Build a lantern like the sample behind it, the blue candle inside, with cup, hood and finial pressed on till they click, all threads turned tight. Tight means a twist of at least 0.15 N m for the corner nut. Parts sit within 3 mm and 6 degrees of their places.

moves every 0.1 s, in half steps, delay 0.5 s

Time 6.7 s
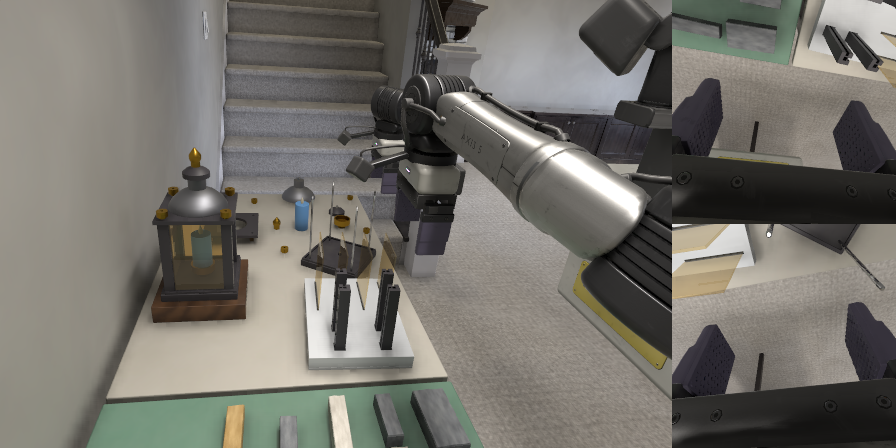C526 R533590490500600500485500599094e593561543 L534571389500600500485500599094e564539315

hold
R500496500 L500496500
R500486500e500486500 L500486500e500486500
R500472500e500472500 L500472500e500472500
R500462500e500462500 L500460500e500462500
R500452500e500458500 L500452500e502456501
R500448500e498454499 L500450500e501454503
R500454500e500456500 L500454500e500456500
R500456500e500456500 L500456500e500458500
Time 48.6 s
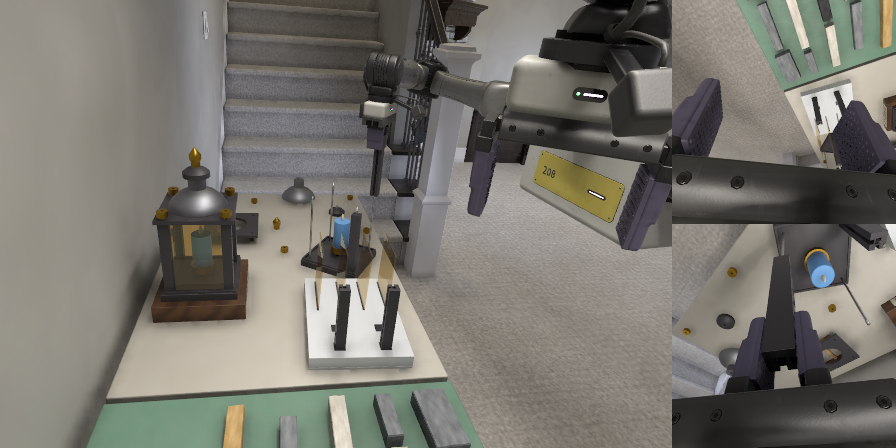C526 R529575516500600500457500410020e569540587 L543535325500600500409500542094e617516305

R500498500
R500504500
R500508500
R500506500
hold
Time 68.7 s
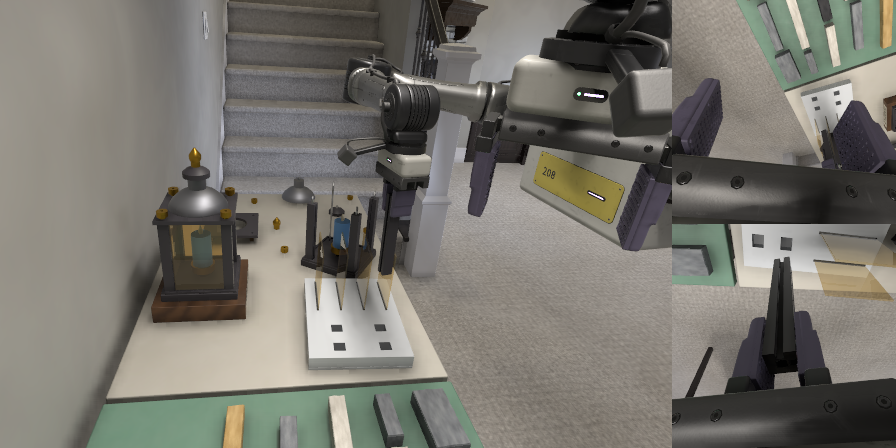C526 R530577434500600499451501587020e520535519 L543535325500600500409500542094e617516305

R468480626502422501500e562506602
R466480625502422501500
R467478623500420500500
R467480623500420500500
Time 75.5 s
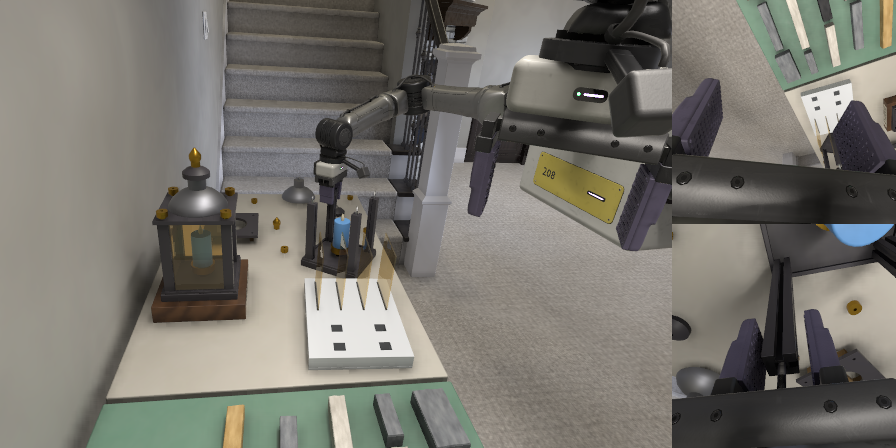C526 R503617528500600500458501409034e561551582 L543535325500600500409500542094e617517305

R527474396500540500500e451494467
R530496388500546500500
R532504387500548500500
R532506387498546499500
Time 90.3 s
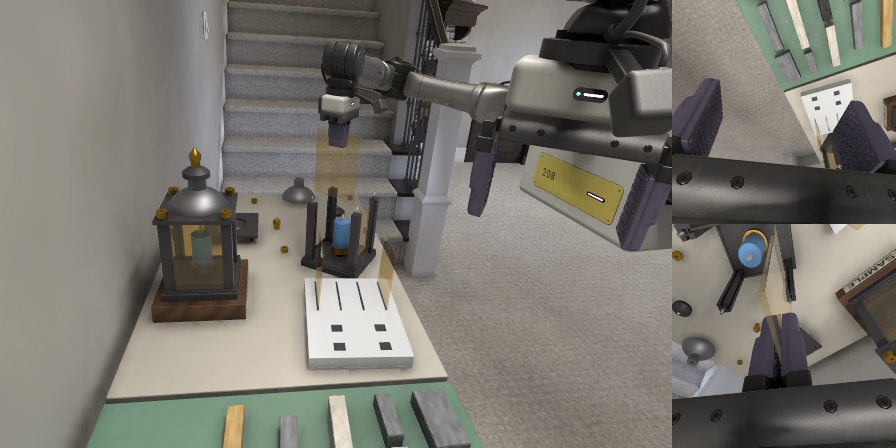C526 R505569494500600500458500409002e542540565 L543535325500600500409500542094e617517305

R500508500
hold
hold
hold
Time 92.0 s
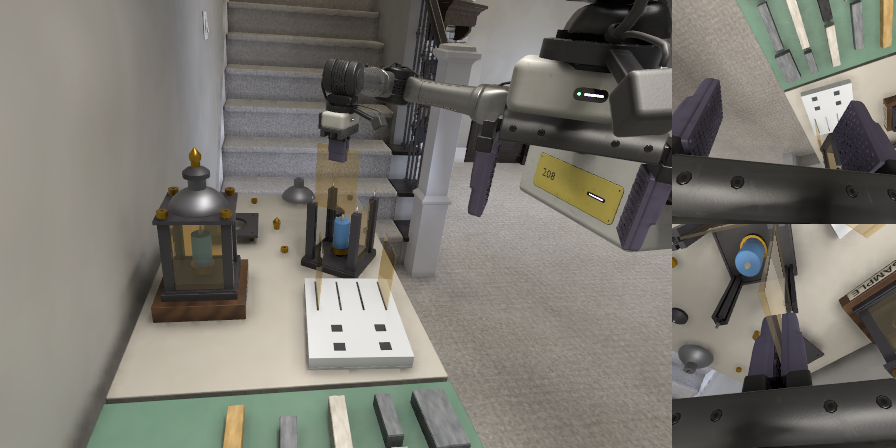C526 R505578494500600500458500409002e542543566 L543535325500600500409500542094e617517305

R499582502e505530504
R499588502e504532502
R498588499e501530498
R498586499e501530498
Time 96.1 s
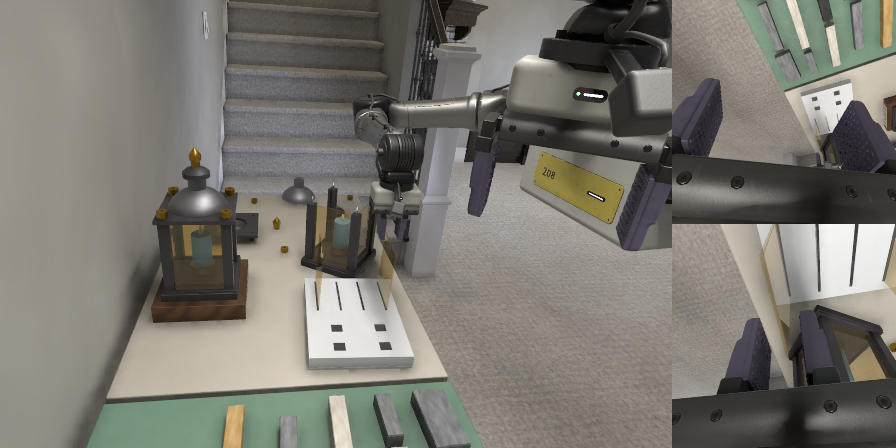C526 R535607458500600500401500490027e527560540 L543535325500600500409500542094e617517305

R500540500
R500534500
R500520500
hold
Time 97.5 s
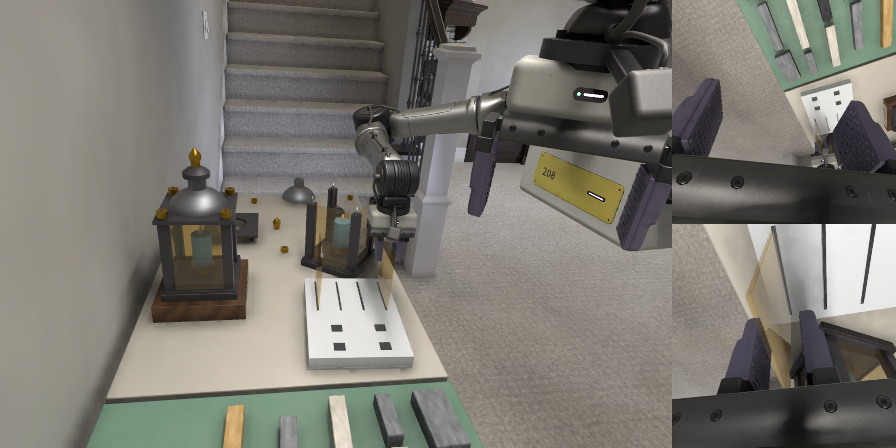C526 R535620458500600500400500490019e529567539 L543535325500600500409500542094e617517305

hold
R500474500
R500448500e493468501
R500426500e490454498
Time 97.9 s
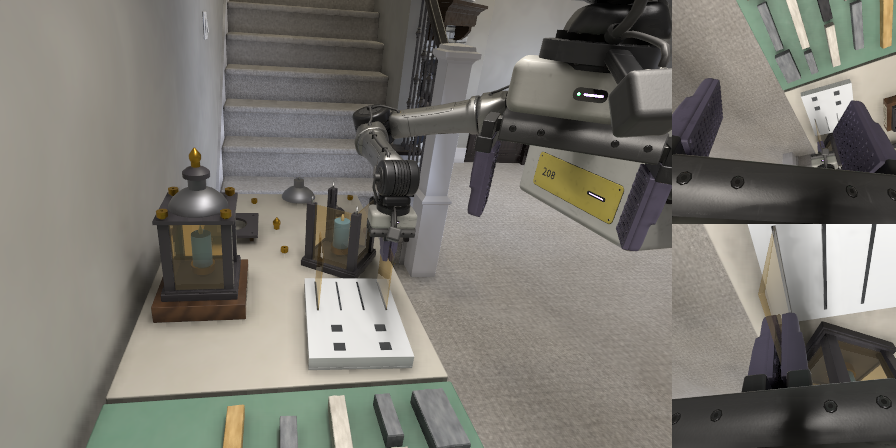C526 R535620458500600500400500490003e529567539 L543535325500600500409500542094e617517305

R498412499
R500394500
R499382502
R491378509500502500500
R483382523500506500500
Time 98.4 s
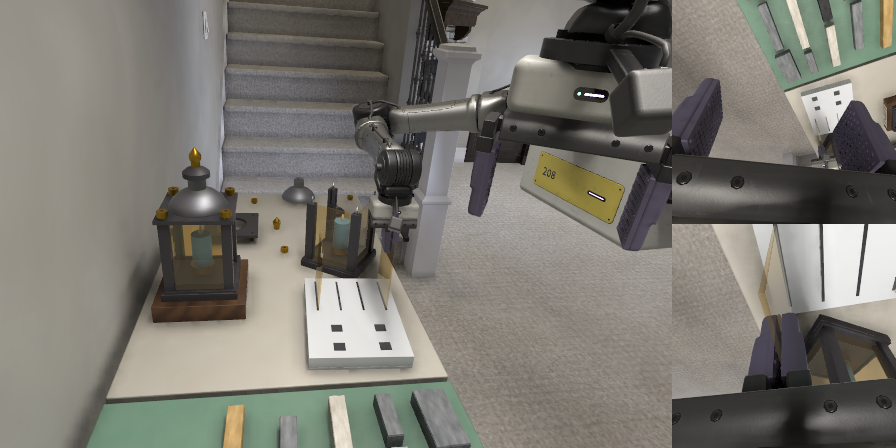C526 R535610458500600500400500490002e527561539 L543535325500600500409500542094e617516305

R468398547501514498500
R454416569501520498500
R442444586500524500500e543472576
R435470596499526502500e551486582
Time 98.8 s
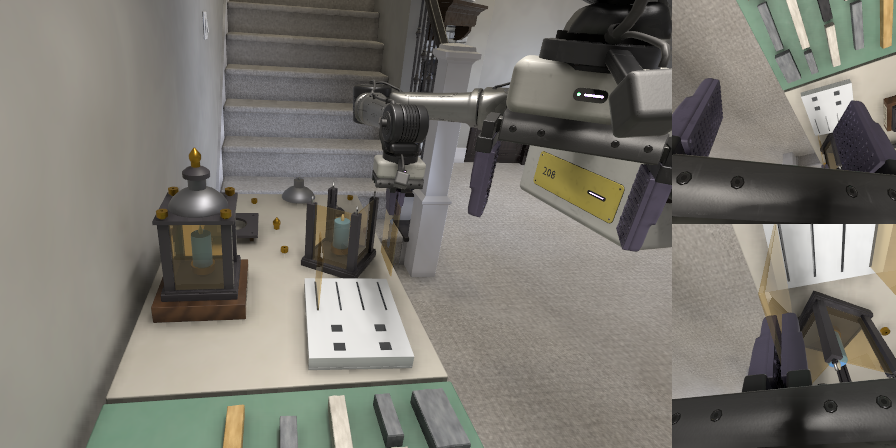C526 R535586459500600500400500491002e526549540 L543535325500600500409500542094e617517305

R430486603500528500500e554496576
R430490604502528501500
R430490604502528501500
R430490603500528500500
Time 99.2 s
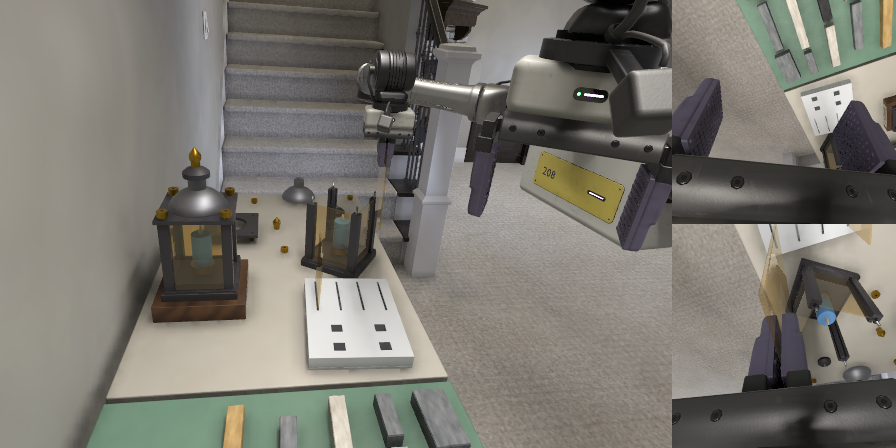C526 R525567473500600500400500504002e532539552 L543535325500600500409500542094e617517305

R432494599500528500500
R438498591502526501500
R459518558502516501500
R482538525501508503500
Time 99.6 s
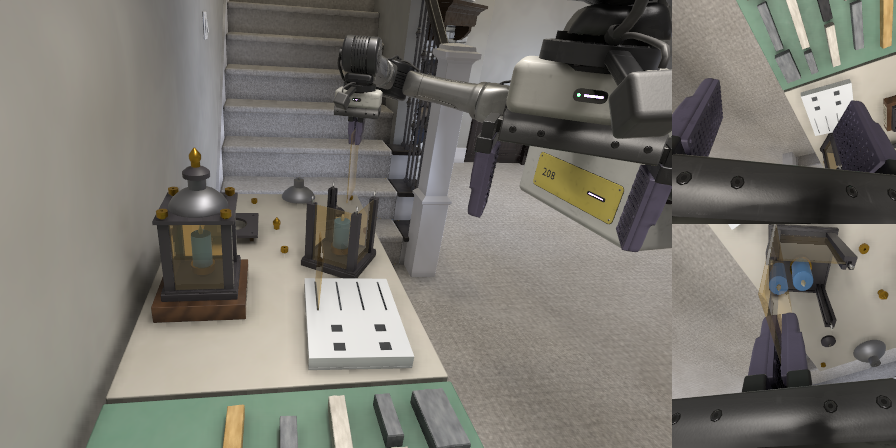C526 R511565495501600500403501525002e543540567 L543535325500600500409500542094e617517305

R496532505
R500512500
hold
hold
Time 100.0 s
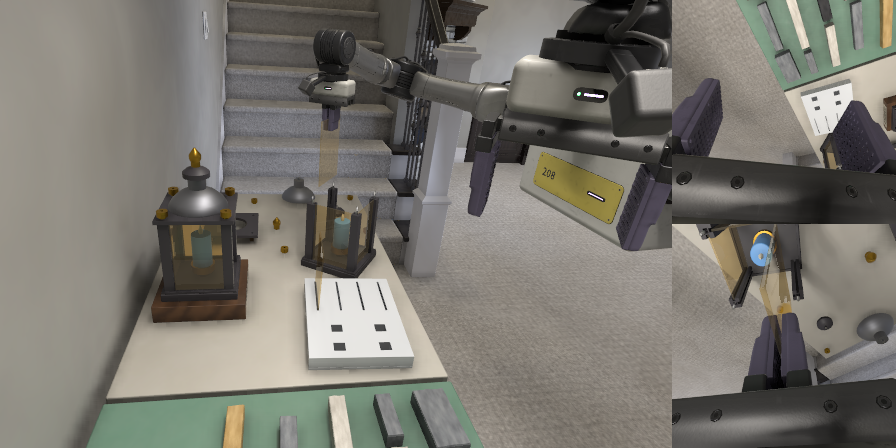C526 R498565513501600500409501541002e549541573 L543535325500600500409500542094e617517305

R501516498
R501530498
R501530498
R500520500
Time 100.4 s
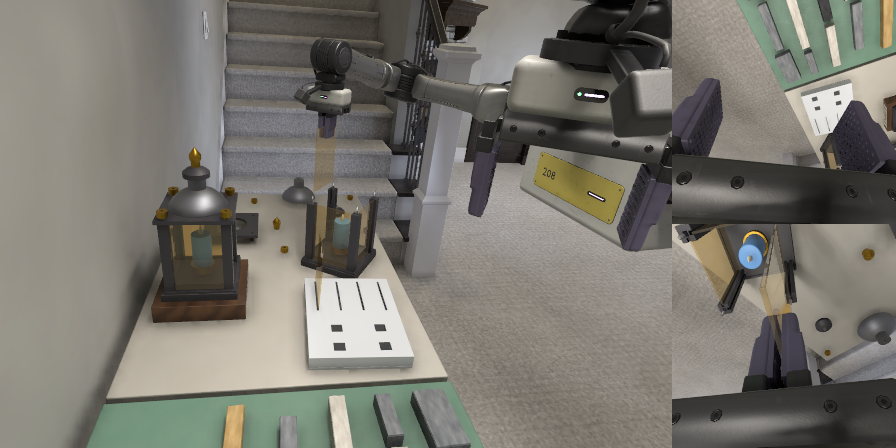C526 R498569514500600500410500543002e550542574 L543535325500600500409500542094e617517305

R500514500
R500510500
R500506500
Re499494502
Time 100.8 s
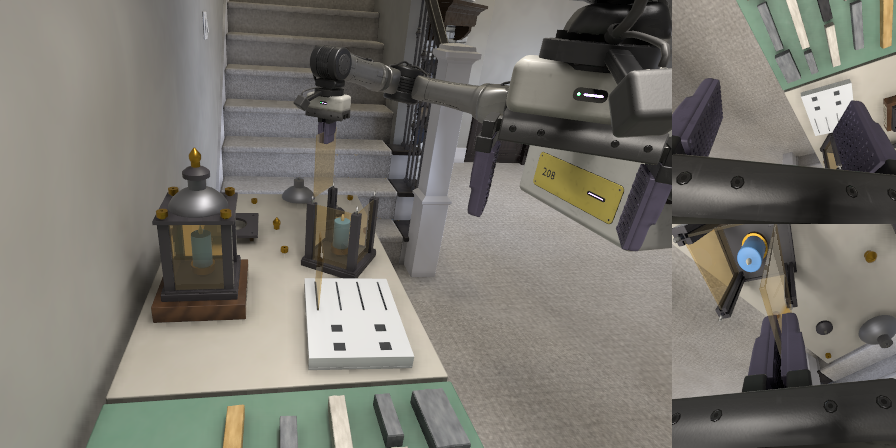C526 R498574514500600500410500543002e550544574 L543535325500600500409500542094e617517305

hold
hold
R500522500
R500546500
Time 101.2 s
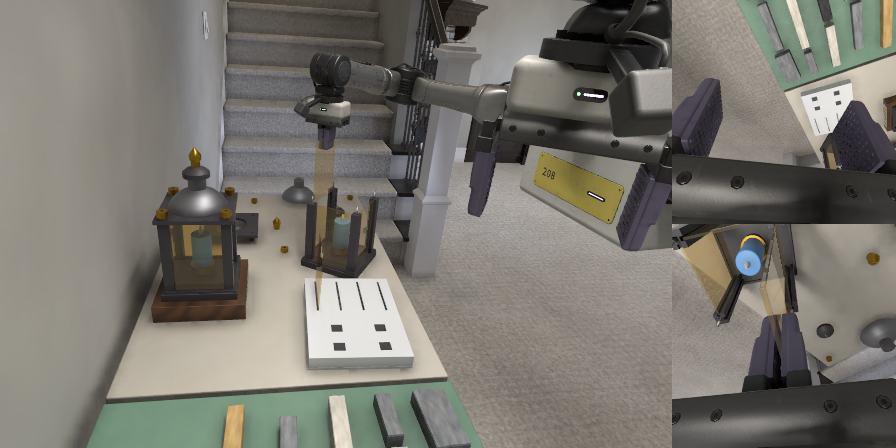C526 R498577514500600500410500543002e551545575 L543535325500600500409500542094e617517305

R500570500501500498500
R500582500
R500588500
R500588500
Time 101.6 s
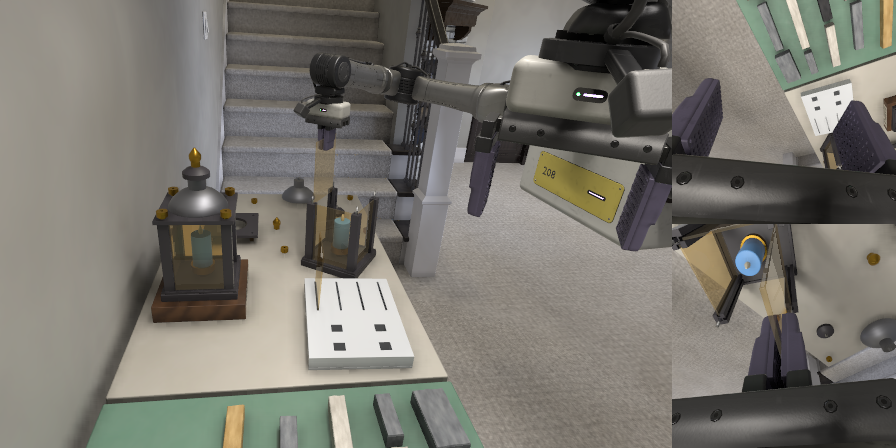C526 R498578514500600500410500543002e551544575 L543535325500600500409500542094e617517305

R500586500
R500578500e499518497
R500556500e497510497
R500534500
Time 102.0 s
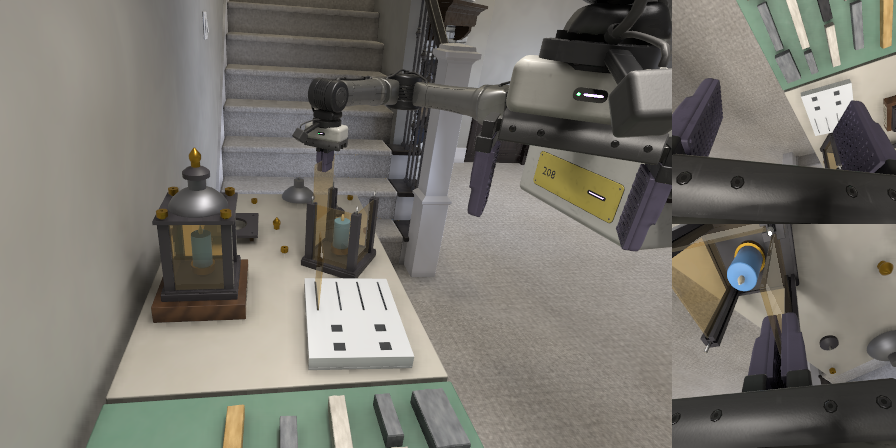C526 R498595514501600500410500543002e552550575 L543535325500600500409500542094e617517305

R500522500
R500516500
R500510500
hold
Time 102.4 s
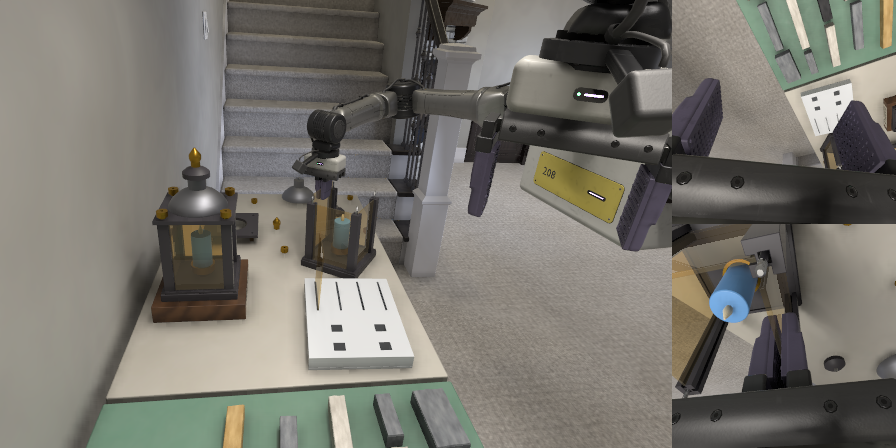C526 R498612514500600500409500543002e551554574 L543535325500600500409500542094e617517305

hold
R500500500
hold
hold
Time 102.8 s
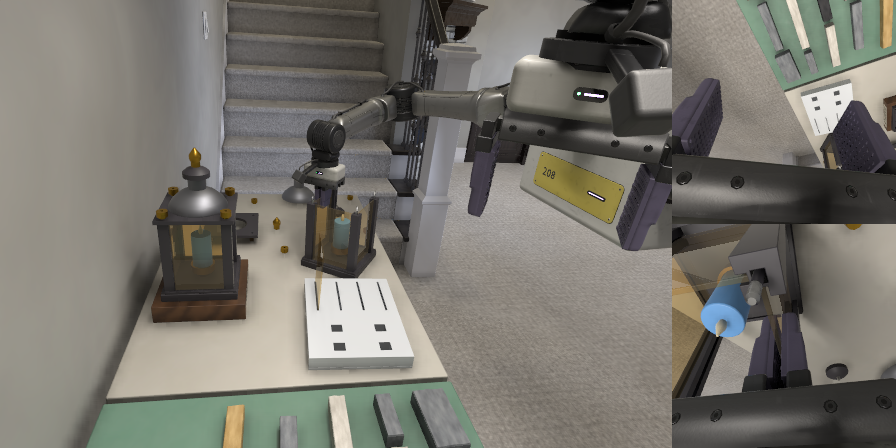C526 R498615514501600500409500543002e551555574 L543535325500600500409500542094e617517305

hold
R500500500500500500514
hold
hold
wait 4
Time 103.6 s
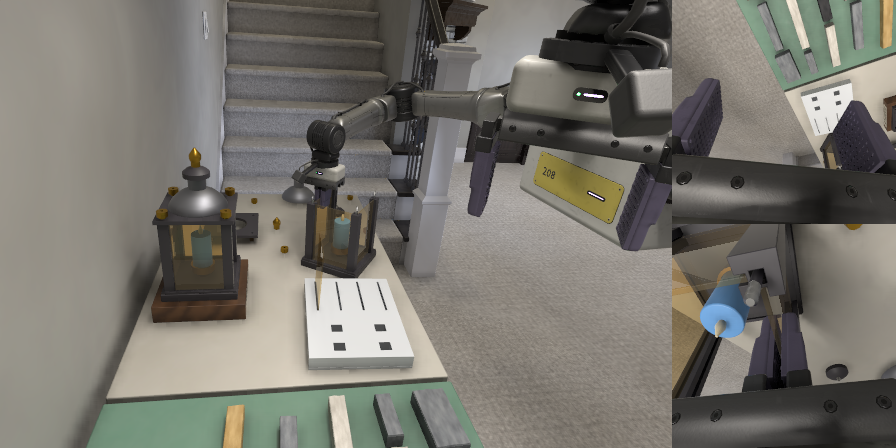C526 R498616514501600500410500543007e551555574 L543535325500600500409500542094e617517305

hold
R500474500
R499444497500500500511
R499420488500498500500
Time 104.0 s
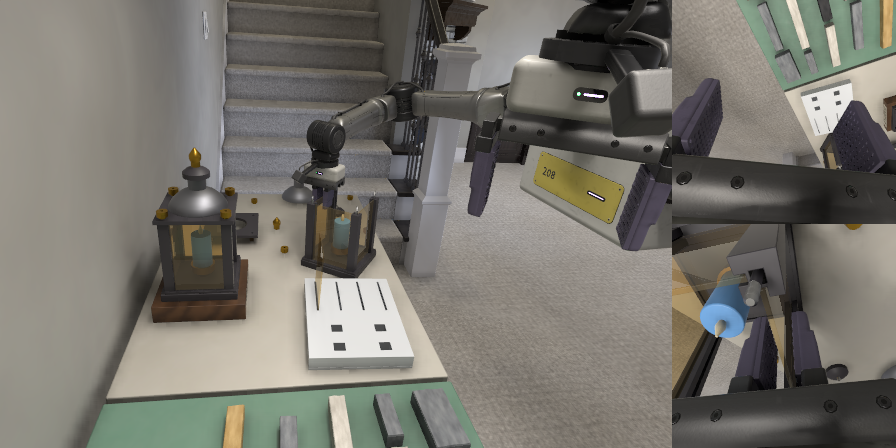C526 R498616514501600500410500543016e551555574 L543535325500600500409500542094e617517305

R500414471500492500500
R500438432500482500500
R500474393500472500500
R500500373500468500500e428504420
R500510371500466500500
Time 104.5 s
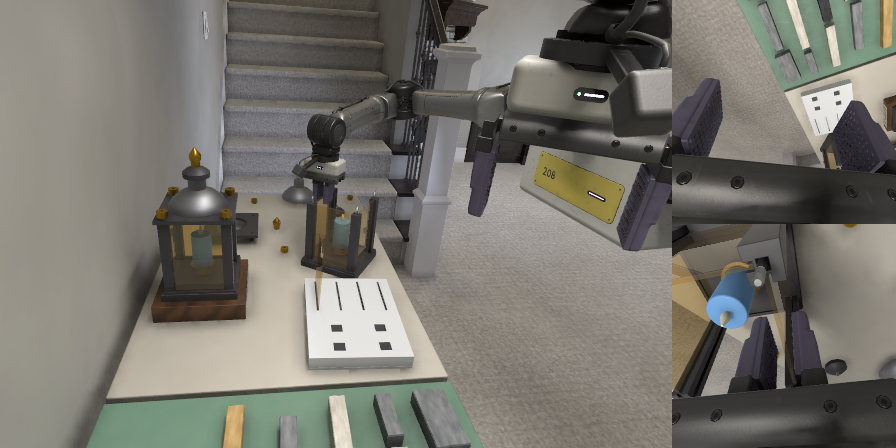C526 R498608513500600500409500542016e551552574 L543535325500600500409500542094e617517305

R499510375500466500500
R499512375500468500500
R500514377498468499500
R502520387498470499500
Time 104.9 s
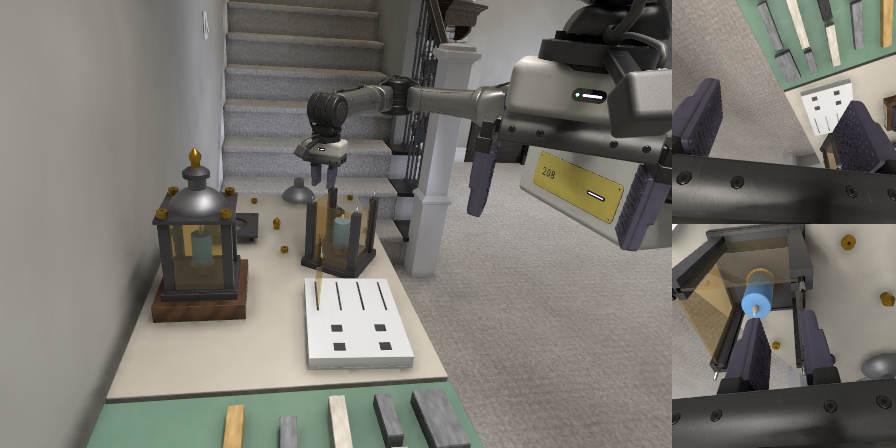C526 R498597496500600500404500528027e540552563 L543535325500600500409500542094e617517305

R501532424499480502500e475514432
R501540459499488502500e488512462
R499528487
R499510497
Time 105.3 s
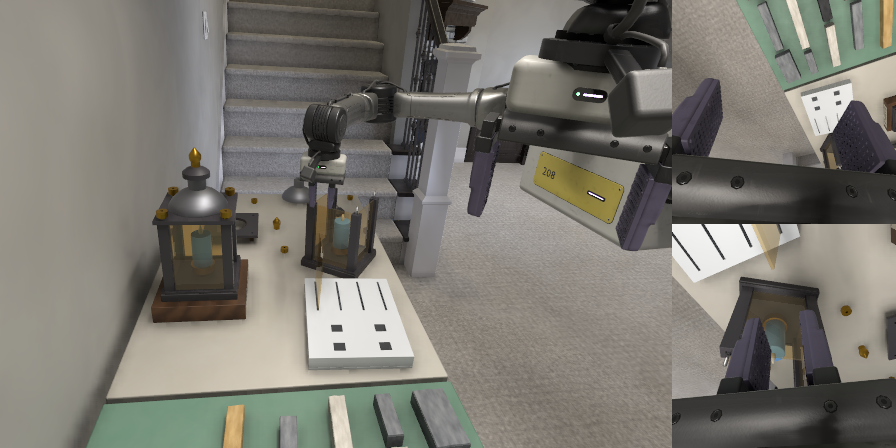C526 R498599469500600501400500503027e527555542 L543535325500600500409500542094e617517305

hold
hold
R500518500
R500534500
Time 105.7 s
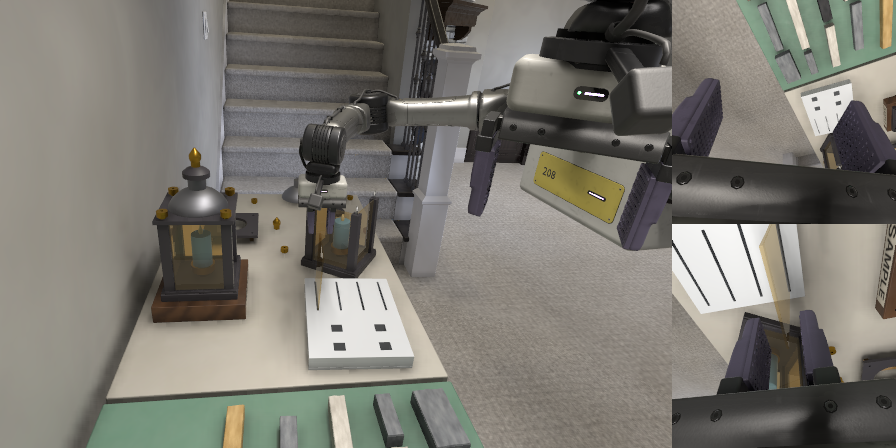C526 R498606454500600500401500489027e524557532 L543535325500600500409500542094e617517305

R502544501
R501544503500502500500
R501542503
R500534500
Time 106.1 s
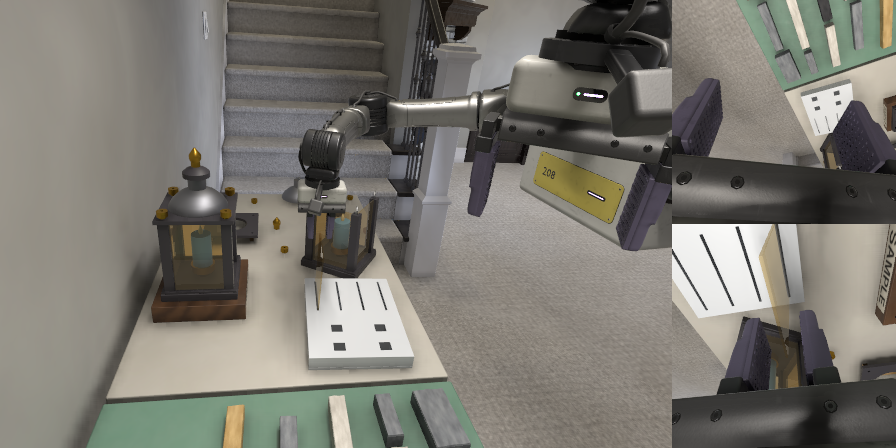C526 R498608454500600500401500490027e524558532 L543535325500600500409500542094e617517305

R500518500
R500506500
hold
R500500500500500500472
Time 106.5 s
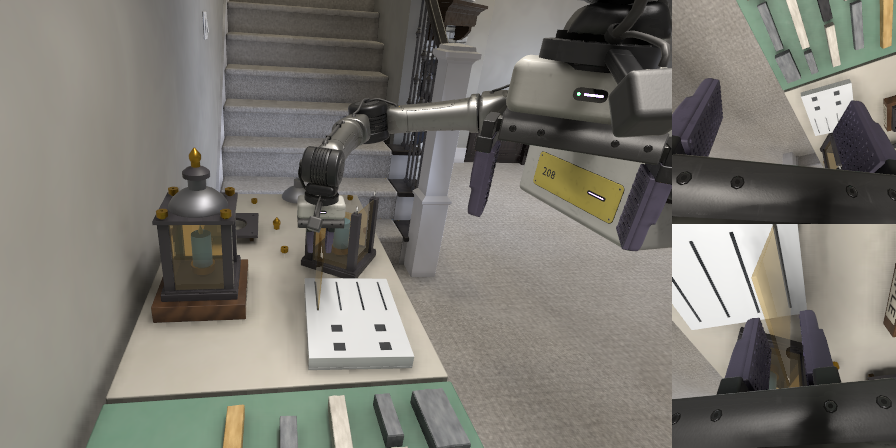C526 R498617455500600500400500490027e525563531 L543535325500600500409500542094e617517305

hold
hold
hold
hold
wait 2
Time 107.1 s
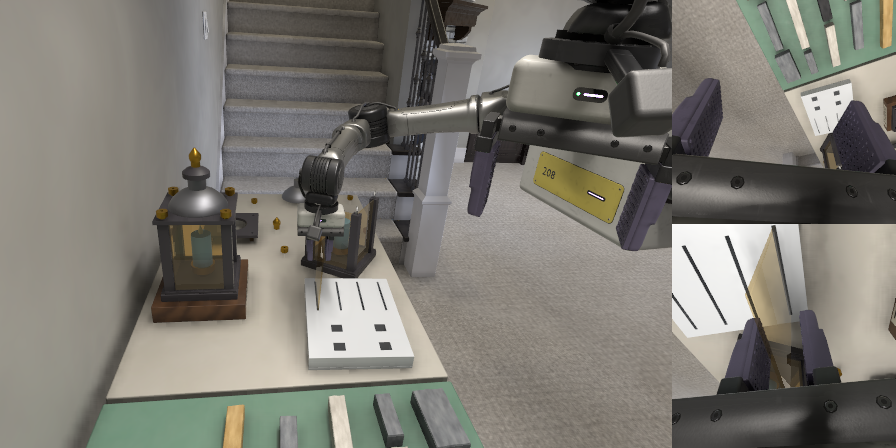C526 R498620455500600500400500490027e525564531 L543535325500600500409500542094e617517305

hold
hold
hold
R500476500
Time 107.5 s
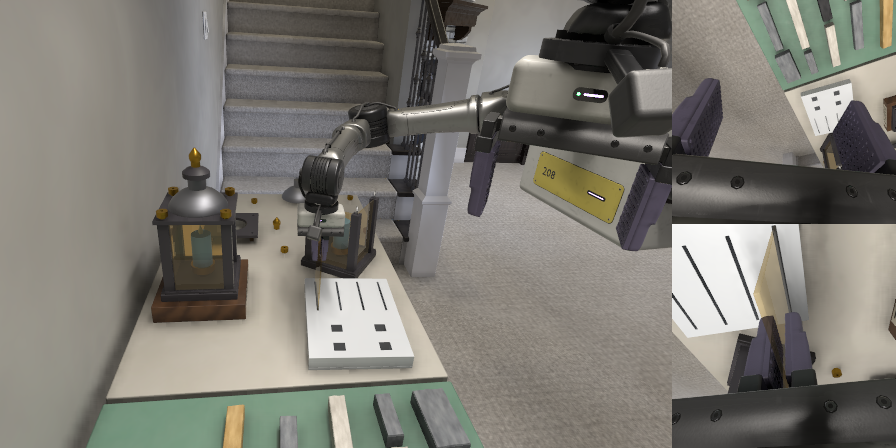C526 R498620455500600500400500490003e525564531 L543535325500600500409500542094e617517305

R500450500
R498428499
R497414501
R499396502e493448501
R502384505500498500500e495438507
R506382520500490500500e501438518
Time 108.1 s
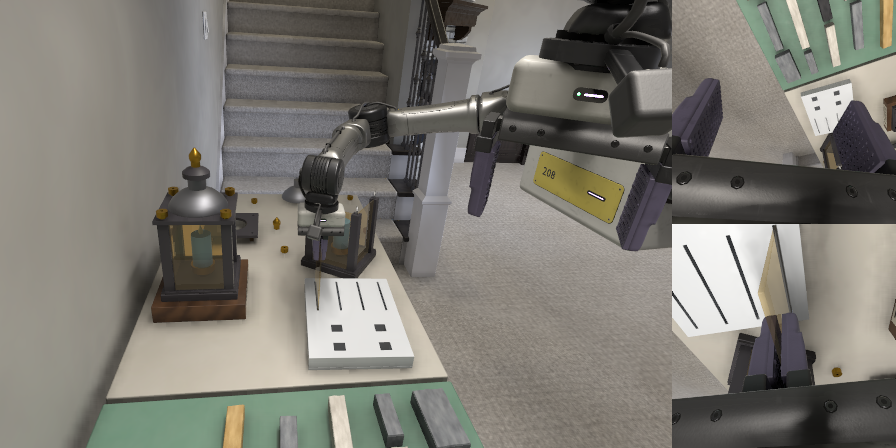C526 R498617455500600500400500490002e525562532 L543535325500600500409500542094e617517305

R512390542501482498500
R519410570501470498500
R526428590500460500500
R532452606500454500500
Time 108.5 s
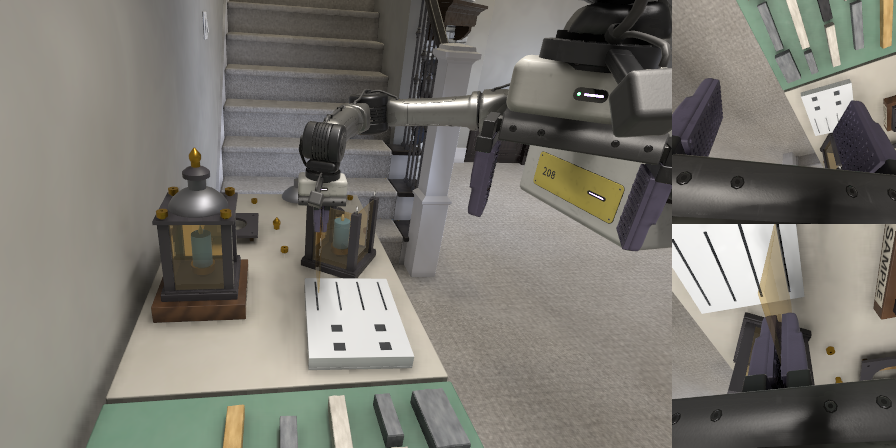C526 R498597455500600500400500490002e523551533 L543535325500600500409500542094e617516305

R535470614500450500500
R534480616500448500500
R534482616501446498500
R535484618501446498500e581494588
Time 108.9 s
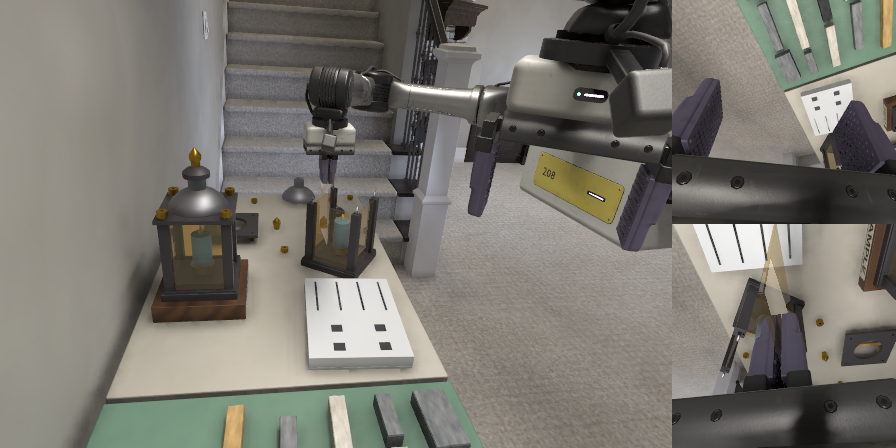C526 R501575466500600500404500473002e528542545 L543535325500600500409500542094e617517305

R535484618500448500500e589494585
R533484613500450500500e589496575
R532488602500454500500
R519512565500470500500
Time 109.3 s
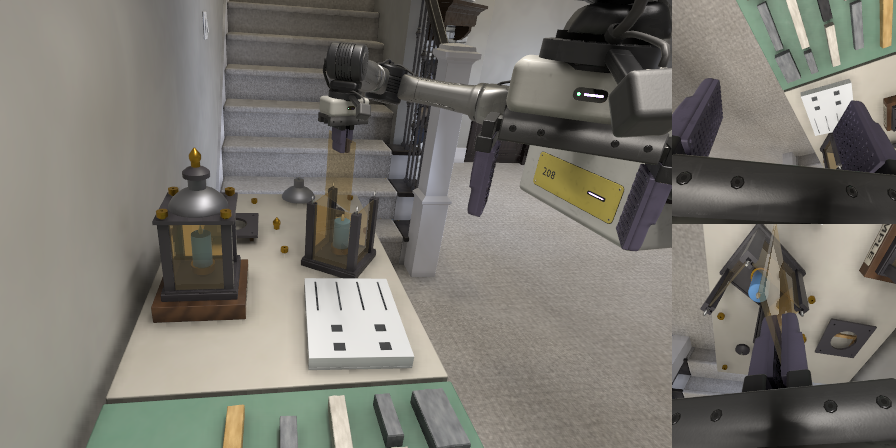C526 R508568490500600500420500440002e542542565 L543535325500600500409500542094e617517305

R509534528502486501500
R501528507
R500510500
hold
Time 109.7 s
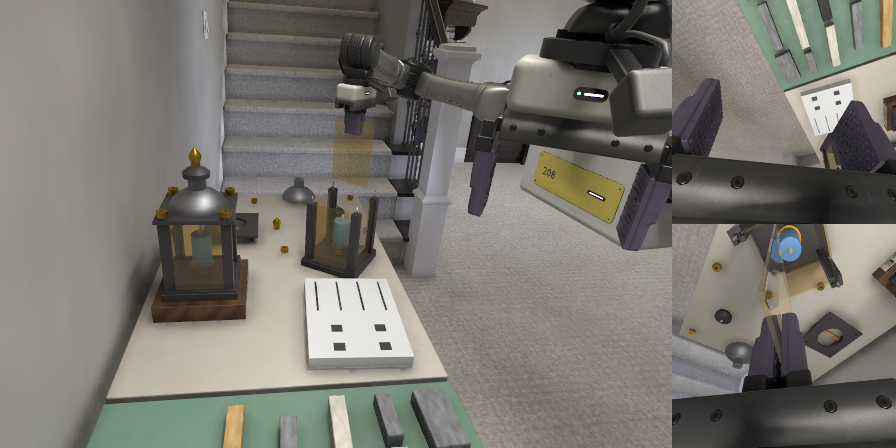C526 R516564515500600500448500414002e561541582 L543535325500600500409500542094e617517305

hold
R499518502
R500536504
R502536505
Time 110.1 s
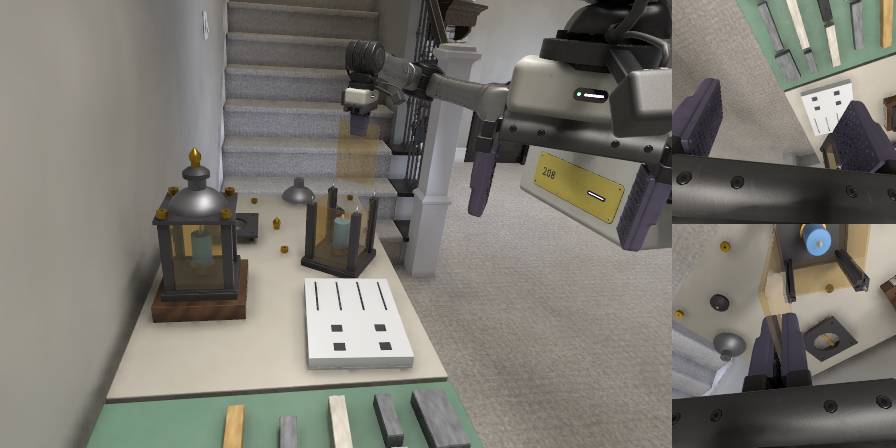C526 R518569521500600500458500409002e565542585 L543535324500600500409500542094e617517305

R501524503
R498516499
R498514499
hold
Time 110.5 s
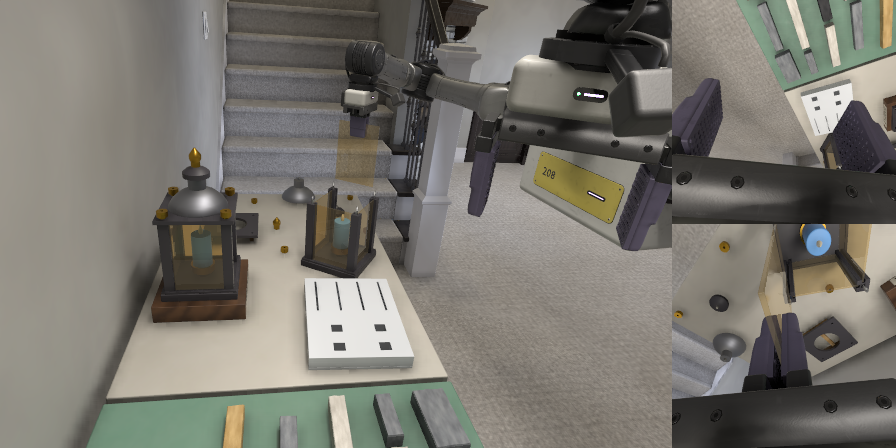C526 R518572521500600500457500410002e566543585 L543535325500600500409500542094e617517305

R500502500
hold
hold
R500522500
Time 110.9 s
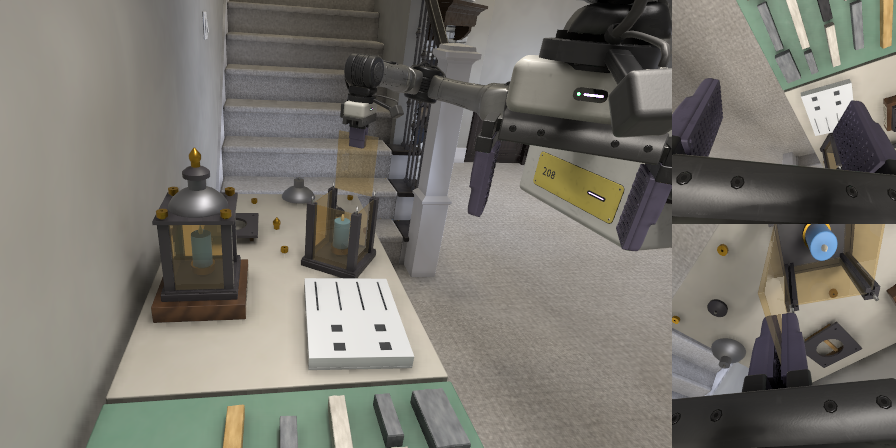C526 R518577522500600500457500410002e567544586 L543535325500600500409500542094e617517305

R500546500
R500570500
R500582500
R500588500
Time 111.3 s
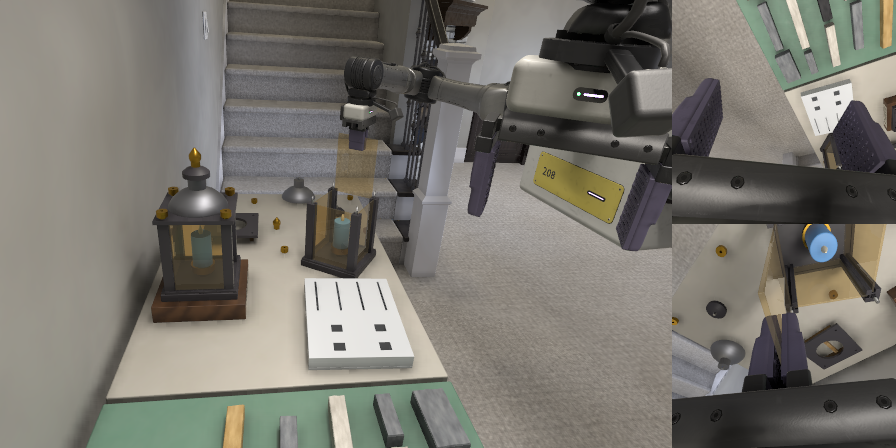C526 R518578522500600500457500410002e567544586 L543535325500600500409500542094e617517305

R500586500
R502584501
R502578501
R500556500
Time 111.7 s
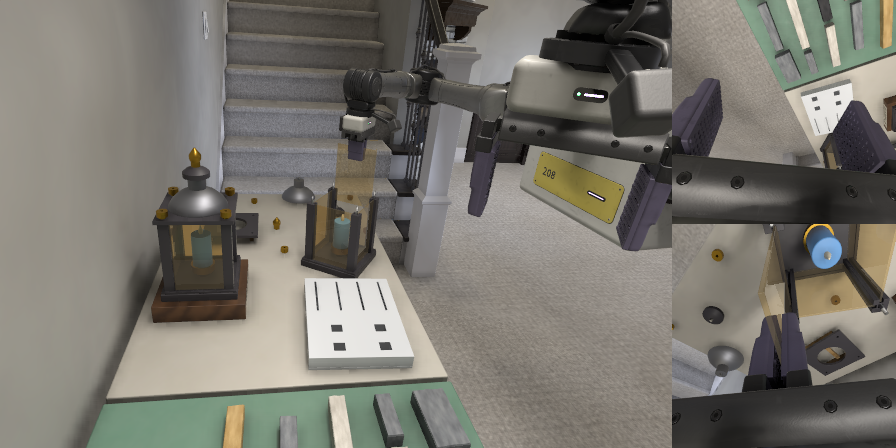C526 R518589522500600500457500410002e568547586 L543535325500600500409500542094e617517305

R500534500
R499522502
R499516502
R500510500
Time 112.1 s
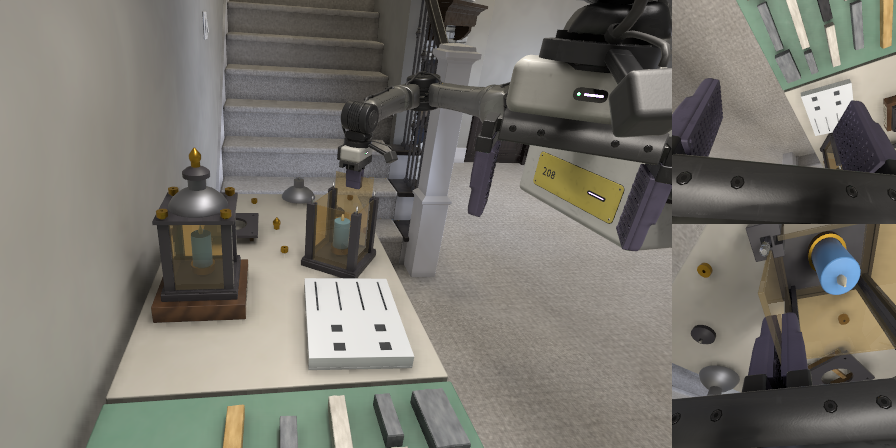C526 R518608522500600500457500410002e567551586 L543535325500600500409500542094e617517305

hold
hold
R500500500500500500514
hold
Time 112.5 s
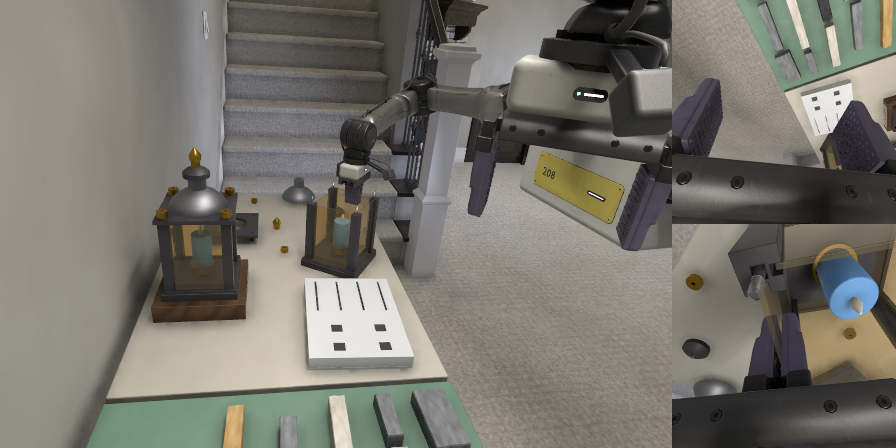C526 R518616522500600500457500410002e566552585 L543535325500600500409500542094e617517305

hold
hold
hold
hold
hold
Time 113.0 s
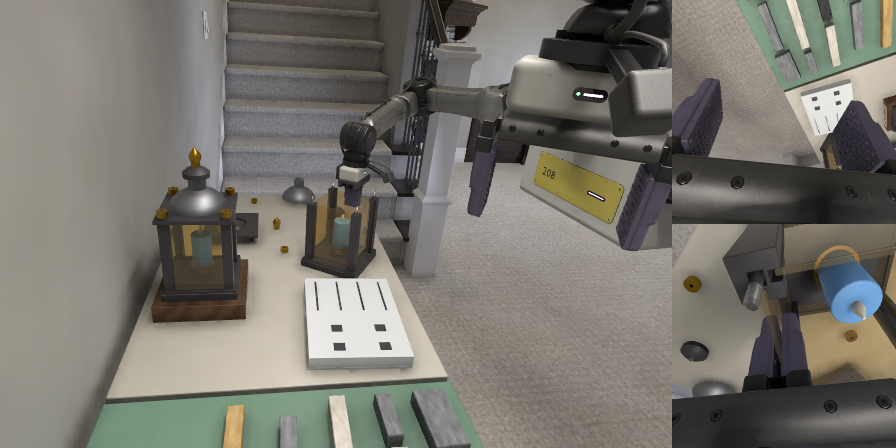C526 R518617522500600500457500410002e566552585 L543535325500600500409500542094e617517305

hold
R500476500
R500450500
R499430502
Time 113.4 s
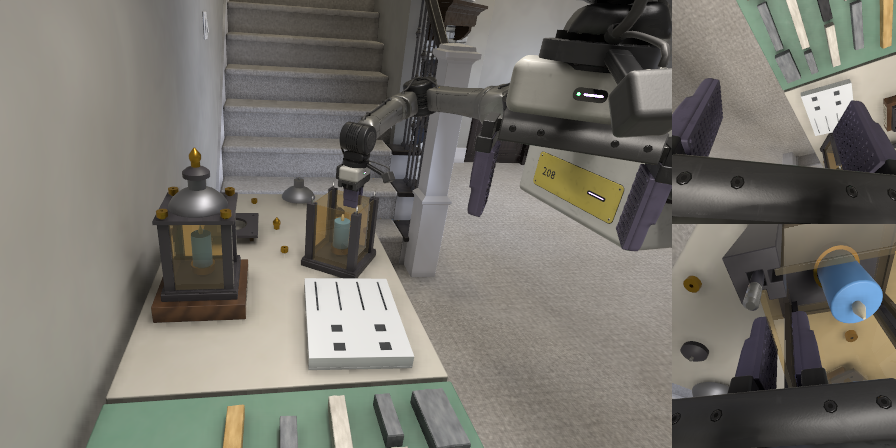C526 R518617522500600500457500410016e566552585 L543535325500600500409500542094e617517305

R500422500
R500430500
R500448500
R500474500
R500492500
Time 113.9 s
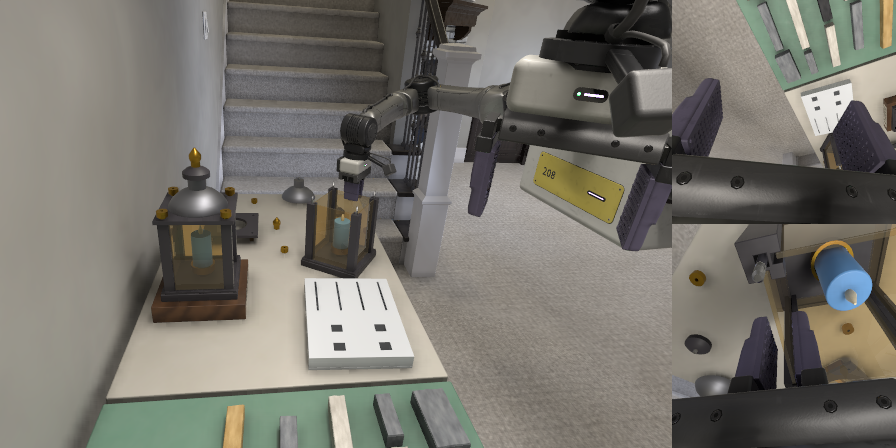C526 R518608522500600500457500410016e567550586 L543535325500600500409500542094e617517305

hold
hold
hold
B499495501
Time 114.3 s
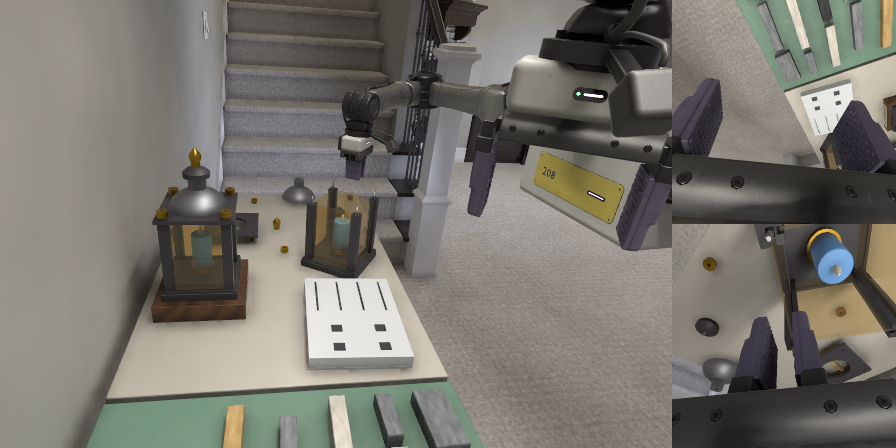C526 R518596522500600500457500410016e568548586 L543535325500600500409500542094e617517305

B498486504
B497475507
B496466509
B495457511
B493449513
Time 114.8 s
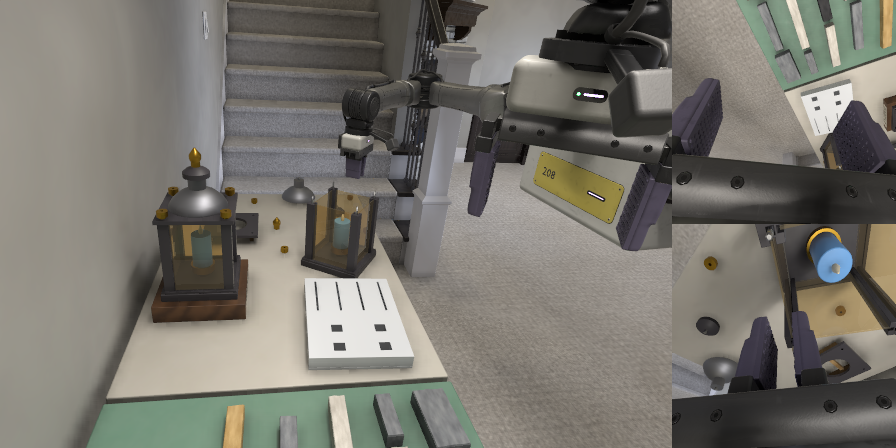C526 R518596522500600500457500410016e568548587 L543535325500600500409500542094e617517305

B491443514
B491439516
B490435517
B488433518
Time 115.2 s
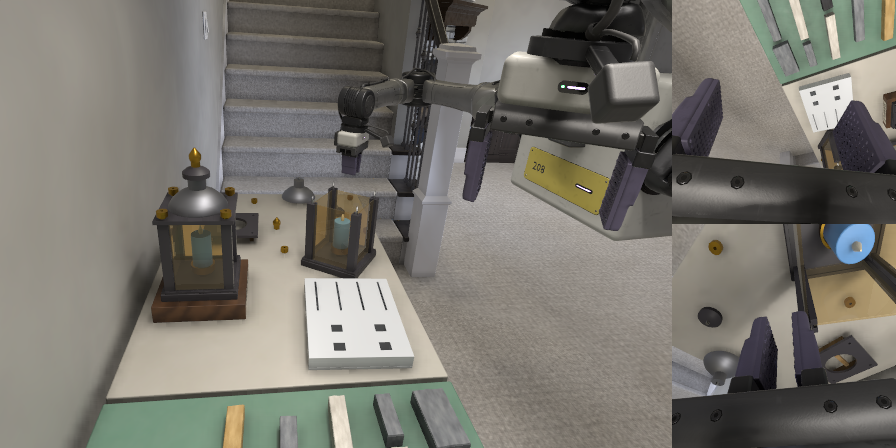C526 R514596532500600500460500408016e562548599 L544535336500600500408500539094e618517318

B487433518
B487435517
R499500497 B486437516
B486441515
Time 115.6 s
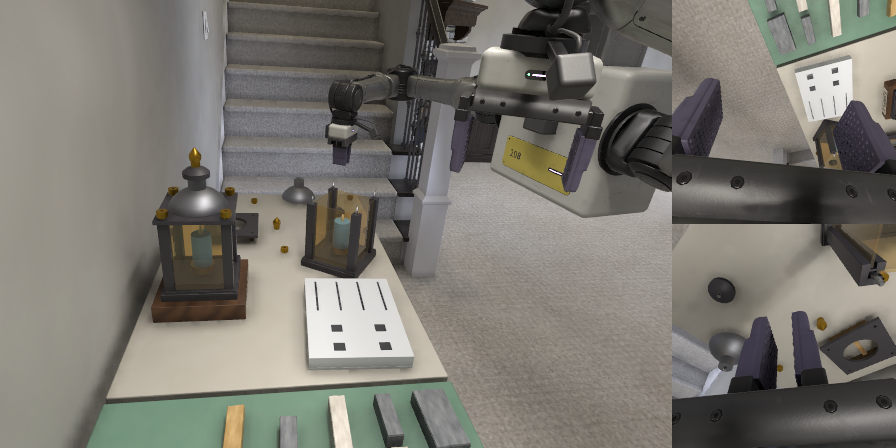C526 R506596553500600500464500407016e552548621 L546535358500600500406500535094e621517344

B487447514
B488455512
B490463511
B492471508
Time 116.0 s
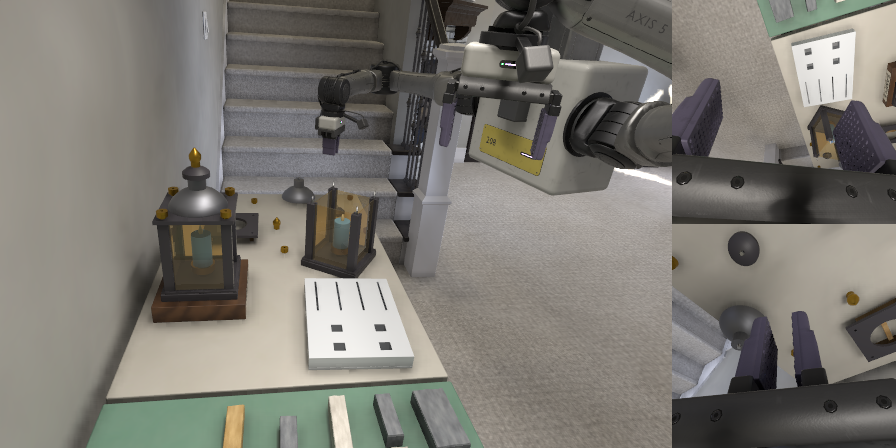C526 R499596575500600500469500405016e541548646 L548535383500600500405500530094e625517373

B495480505
B497490503
hold
hold
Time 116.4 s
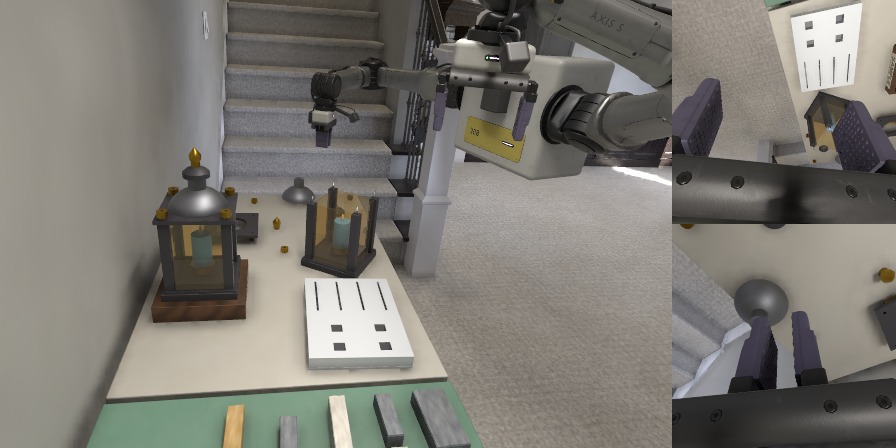C526 R494596592500600500473500404016e533548663 L551535401500600500404500526094e627517393

hold
hold
hold
hold
